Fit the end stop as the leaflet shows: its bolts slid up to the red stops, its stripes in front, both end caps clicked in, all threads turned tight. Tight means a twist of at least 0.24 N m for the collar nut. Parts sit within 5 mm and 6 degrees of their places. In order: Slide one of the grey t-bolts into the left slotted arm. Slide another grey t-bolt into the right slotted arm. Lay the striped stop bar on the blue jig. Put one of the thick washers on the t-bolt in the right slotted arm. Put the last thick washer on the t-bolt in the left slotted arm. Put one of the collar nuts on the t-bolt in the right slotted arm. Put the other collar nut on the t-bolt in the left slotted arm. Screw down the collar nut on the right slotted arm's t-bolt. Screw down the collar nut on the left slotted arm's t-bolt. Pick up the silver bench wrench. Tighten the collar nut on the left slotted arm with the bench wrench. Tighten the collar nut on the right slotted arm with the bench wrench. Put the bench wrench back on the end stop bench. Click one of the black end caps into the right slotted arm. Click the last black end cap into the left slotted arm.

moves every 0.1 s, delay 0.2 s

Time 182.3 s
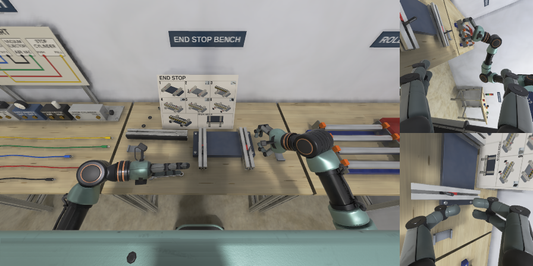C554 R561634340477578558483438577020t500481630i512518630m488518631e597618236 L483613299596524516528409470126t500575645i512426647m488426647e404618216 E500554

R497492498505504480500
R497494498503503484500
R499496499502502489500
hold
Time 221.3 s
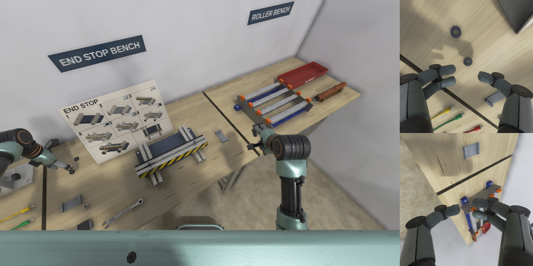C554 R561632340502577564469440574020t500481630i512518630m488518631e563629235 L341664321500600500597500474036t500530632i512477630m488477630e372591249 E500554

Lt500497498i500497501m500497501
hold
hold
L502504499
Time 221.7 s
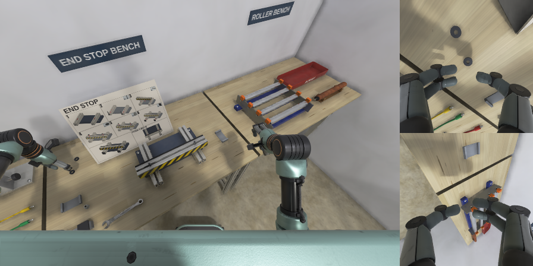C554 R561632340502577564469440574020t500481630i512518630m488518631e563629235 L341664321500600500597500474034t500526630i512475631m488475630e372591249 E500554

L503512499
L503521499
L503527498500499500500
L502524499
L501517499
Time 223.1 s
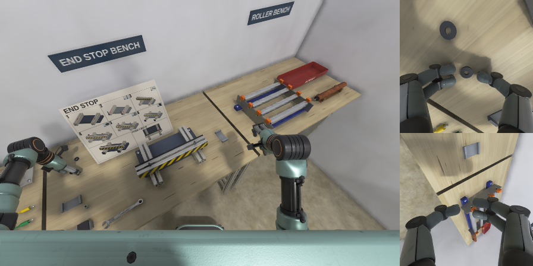C554 R561632340502577564469440574020t500481630i512518630m488518631e563629235 L341678320500600500597500475034t500526630i512475631m488475630e378598253 E500554

L501503499500501500500
L501498499500500500500
hold
hold
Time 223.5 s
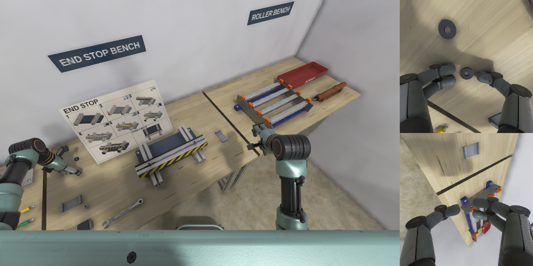C554 R560632340502577564469440574020t500481630i512518630m488518631e562629236 L341679321500600500597500474034t500526629i512475630m488475630e378599253 E500554

hold
hold
hold
Lt500494500i500505500m500505500
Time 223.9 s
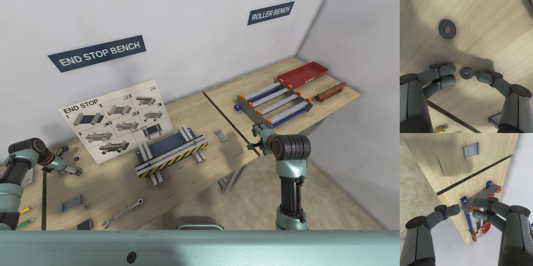C554 R561632340502577564469440574020t500481630i512518630m488518631e563629235 L341678320500600500597500475034t500526630i512475630m488475630e378598253 E500554

hold
Li500505500
Li500505500m500505500
L501499499t500498500i500505500m500505500
Li500505500m500505500
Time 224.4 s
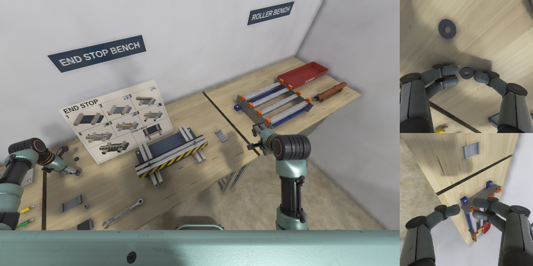C554 R561632340502577564469440574020t500481630i512518630m488518631e563629235 L341678320500600500597500475022t500520630i512481630m488481630e378598253 E500554

Lt500497500i500505500m500505500
Lt500497500i500505500m500505500
Lt500496500i500505500m500505500
Lt500501500i500500499m500505500
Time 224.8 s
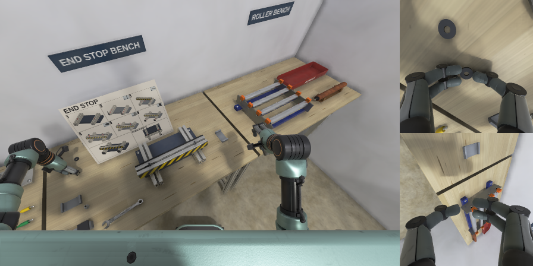C554 R561632340502577564469440574020t500481630i512518630m488518631e563629235 L341678320500600500597500475016t500518630i512485631m488486630e378598253 E500554

Lt500500499i500501499m500500501
L501500499t500498498i500503498m500501499
hold
Lt500496499m500501499
Lt500497499
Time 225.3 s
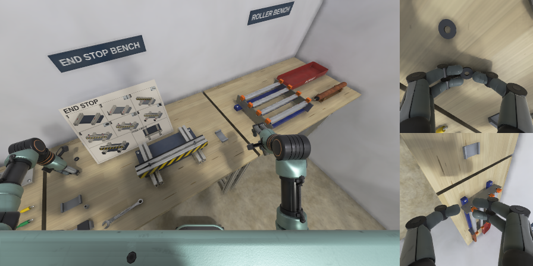C554 R561632340502577564469440574020t500481630i512518630m488518631e562629235 L341678320500600500597500475014t500518629i512486631m488488631e378598253 E500554

L501500499m500502499
hold
Lt500497499
Li500504499m500503498
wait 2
L501495499
L501491499
L500481499
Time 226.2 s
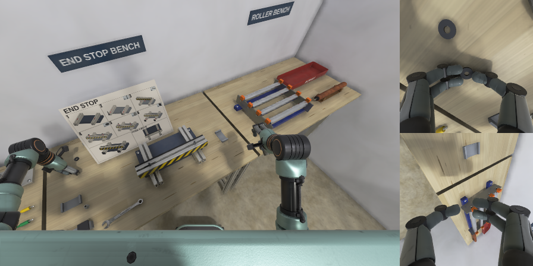C554 R561632340502577564469440574020t500481630i512518630m488518631e562629235 L341678320500600500597500475014t500518629i512486631m488488630e378598253 E500554

L504473500500501501500
L517468503499503502500
L533468507499505502500
L545470511499506503500
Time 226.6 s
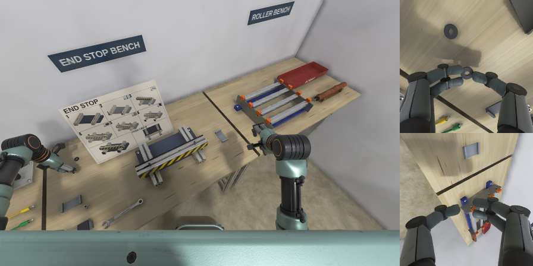C554 R561632340502577564469440574020t500481630i512518630m488518631e563629235 L346667321498600500596501472014t500518630i512486631m488488630e375595249 E500554

L551475512499506503500
L554477515500507503500
L552479516502508503500
L552479518503509502500
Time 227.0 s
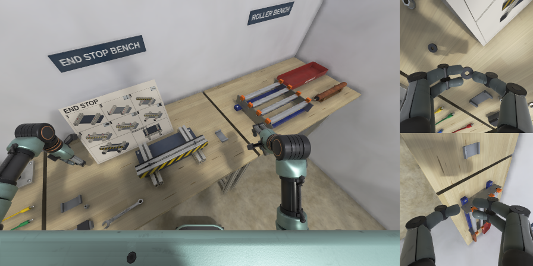C554 R561632340502577564469440574020t500481630i512518630m488518631e563629235 L363658326494600499593505464014t500518630i512486631m488488630e376597247 E500554

L552480519504509501500
L552481521505509500500
L551483522506510499500
L551484524507511499500
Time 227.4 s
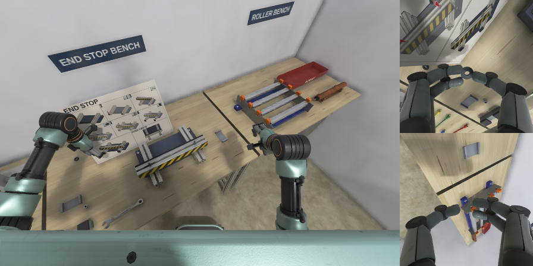C554 R561632340502577564469440574020t500481630i512518630m488518631e562629235 L384650335492599506588510453014t500518630i512486631m488488630e386606253 E500554

L549485524507510499500
L549485526507510498500
L548486527506510498500
L548487528506510499500
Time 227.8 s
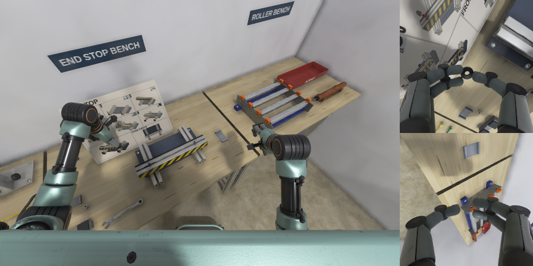C554 R560632340502577564469440574020t500481630i512518630m488518631e562629235 L407644347496598518579514440014t500518630i512486631m488488630e402615261 E500554

L549487529505510499500
L548487528505509499500
L549486529504509499500
L548486528504509500500
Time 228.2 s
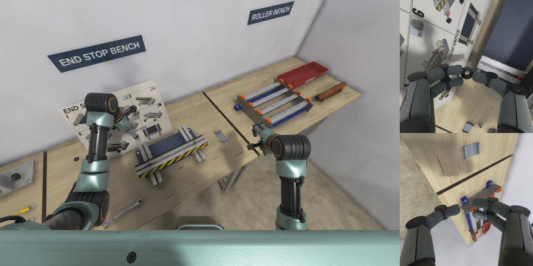C554 R560632340502577564469440574020t500481630i512518630m488518631e562629235 L425639358500597524571517432014t500518630i512486631m488488630e423619273 E500554

L547486528503510500500
L547487527503510500500
L547486528504510501500
L544487525504509502500
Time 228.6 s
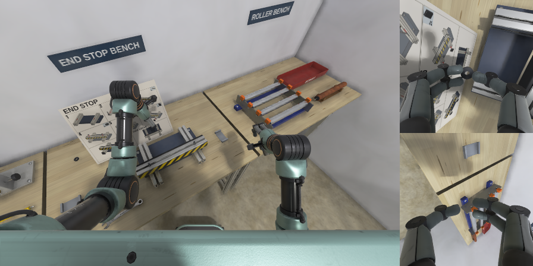C554 R560632340502577564469440574020t500481630i512518630m488518631e562629235 L447633371505596528560520423014t500518630i512486631m488488630e442614283 E500554

L539488522505508502500
L528492515504505501500
L518494509503503501500
L507497503
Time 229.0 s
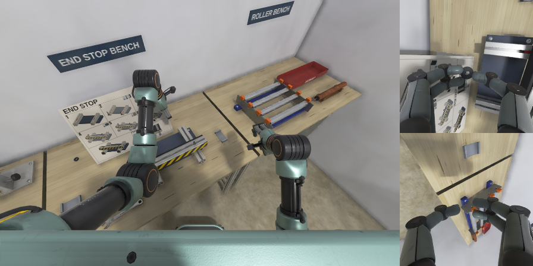C554 R560632340502577564469440574020t500481630i512518630m488518631e562629235 L461629380505594533552526418014t500518630i512486631m488488630e454608288 E500554

L502498500501501500500
hold
hold
hold
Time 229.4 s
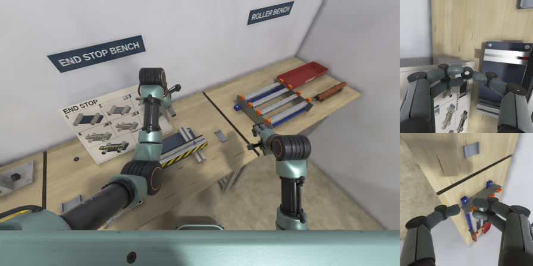C554 R560632340502577564469440574020t500481630i512518630m488518631e562629235 L463629381505594534551527418014t500518630i512486631m488488630e456607289 E500554

hold
L499499499
L498500499
hold
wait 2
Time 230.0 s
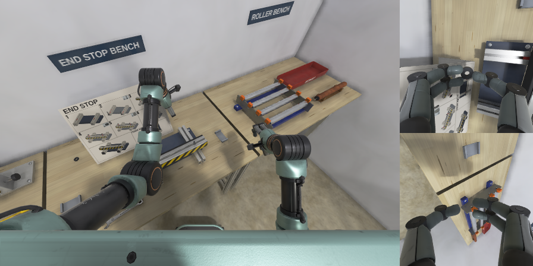C554 R560632340502577564469440574020t500481630i512518630m488518631e562629235 L462629381505594534551527418014t500518630i512486631m488488630e456608289 E500554

B497498500
B489491500
B478481500
B466472500
B458466500
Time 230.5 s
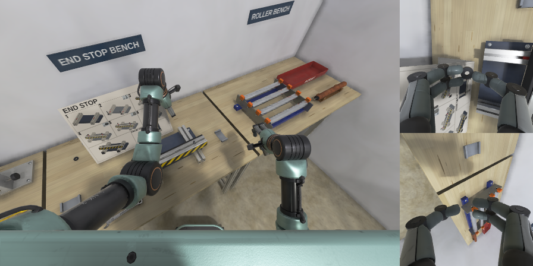C554 R561632339502577563469440574020t500481630i512518630m488518631e564629232 L463630380505594533551526418014t500518630i512486631m488488630e458608286 E500554

B453462500
B452460500
B455463500
B462469499
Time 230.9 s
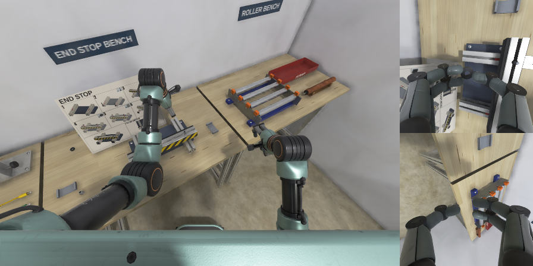C554 R560631340502577564469439573020t500481630i512518630m488518631e564629232 L462629380505594534551527418014t500518630i512486631m488488630e458608286 E500554

B471476499
B481485500
hold
hold
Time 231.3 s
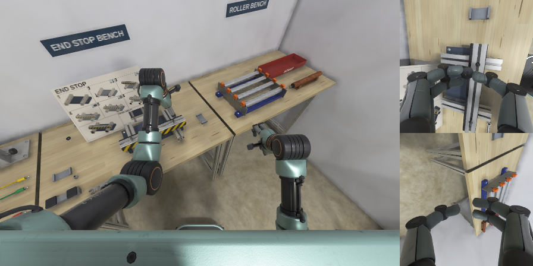C554 R560632341501577564470439573020t500481630i512518630m488518631e560629237 L462629382505594534551527418014t500518630i512486631m488488630e454608290 E500554

hold
hold
hold
hold
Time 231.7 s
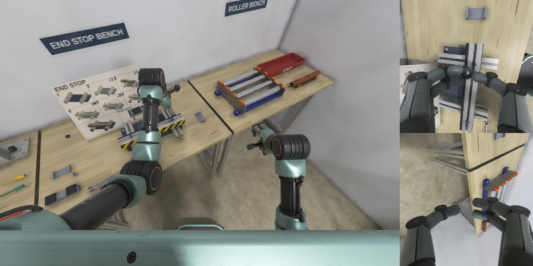C554 R561632340502577564469440574020t500481630i512518630m488518631e563629235 L462630381505594533551526418014t500518630i512486631m488488630e457607288 E500554

hold
hold
hold
hold
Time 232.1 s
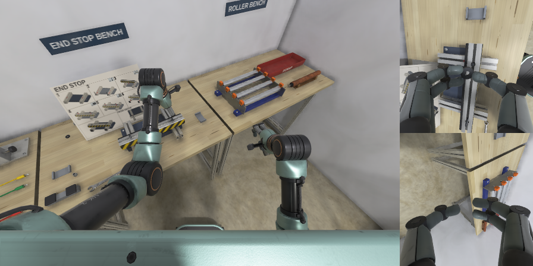C554 R560632340502577564469440573020t500481630i512518630m488518631e562629235 L462629381505594534551527418014t500518630i512486631m488488630e456608289 E500554

L500502499497500500500
L500504499493500501500
L500510500487500502500
L500516502482500503500
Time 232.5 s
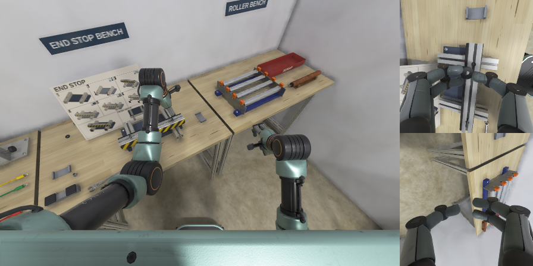C554 R560632340502577564469440574020t500481630i512518630m488518631e562629235 L462631381504596529551523417014t500518630i512486631m488488630e456606290 E500554

L500520503480500503500
L500520501482500502500
L499517499489500501500
L499512498
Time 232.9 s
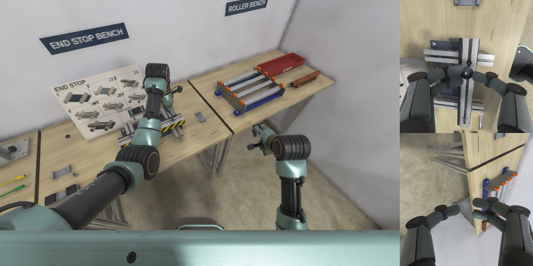C554 R560632340502577564469440574020t500481630i512518630m488518631e562629235 L462639381501600503550502413014t500518630i512486631m488488630e453595301 E500554

L499506497
L500502498
hold
hold
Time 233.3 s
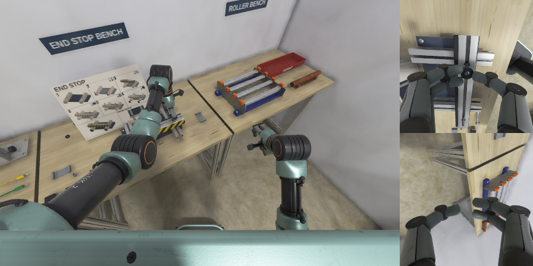C554 R560632340502577564469440574020t500481630i512518630m488518631e562629235 L462642381500600500550500413014t500518630i512486631m488488630e453593302 E500554

hold
hold
hold
hold
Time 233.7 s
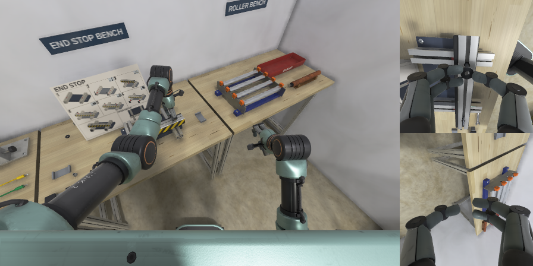C554 R560632340502577564469440574020t500481630i512518630m488518631e562629235 L462642381500600500550500413014t500518630i512486631m488488630e453593302 E500554

hold
L500500498
L500502498
L500504499
L499504499500500501500
L499504498
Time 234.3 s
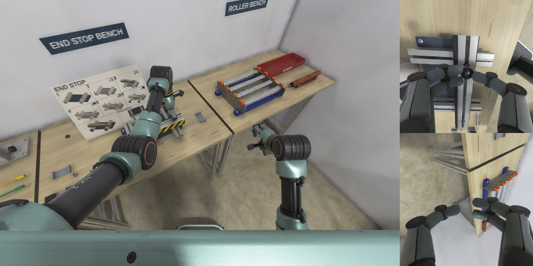C554 R560632340502577564469440574020t500481630i512518630m488518631e562629235 L462643381500600500550500413014t500518630i512486631m488488630e453594302 E500554

L500504498
L500503499
L500502499
hold
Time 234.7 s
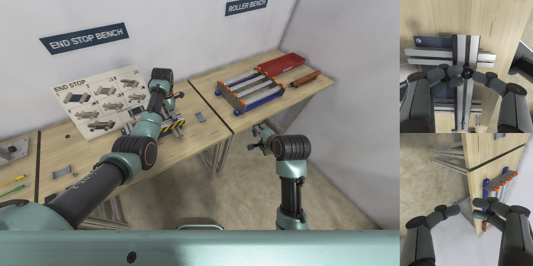C554 R560632340502577564469440574020t500481630i512518630m488518631e562629235 L462646381499600500550500413014t500518630i512486631m488488630e453594302 E500554

L499501498
hold
L500501499
L500501499
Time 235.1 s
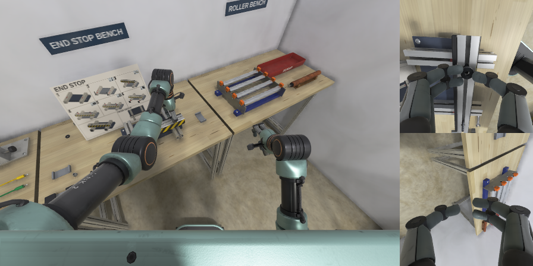C554 R560632340502577564469440574020t500481630i512518630m488518631e562629235 L462646381500600500550500413014t500518630i512486631m488488630e453594302 E500554

hold
L499501498
L499502498
L500503499
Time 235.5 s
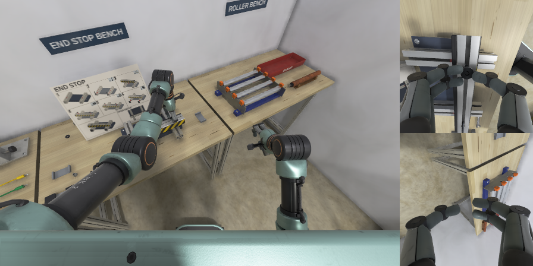C554 R560632340502577564469440574020t500481630i512518630m488518631e562629235 L462647381500600500550500413014t500518630i512486631m488488630e453594302 E500554

L500504499i500504498m500502500
L500504499
L499504498
L499504498
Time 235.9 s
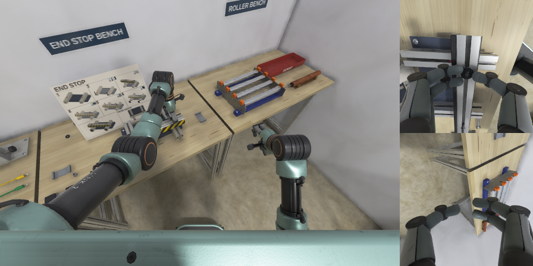C554 R560632340502577564469440574020t500481630i512518630m488518631e562629235 L462649381500600500550500413014t500518630i512486631m488488631e453594302 E500554

L500504498
L500503499
L500499499
hold
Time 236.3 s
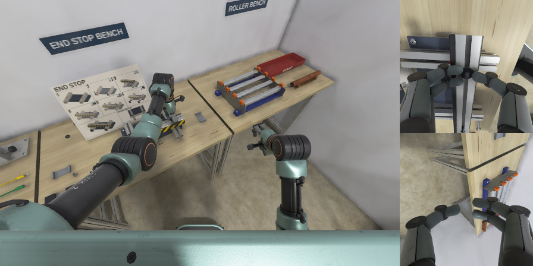C554 R560632340502577564469440574020t500481630i512518630m488518631e562629235 L462651381500600500550500413014t500518629i512486631m488488631e453594302 E500554

hold
hold
hold
hold
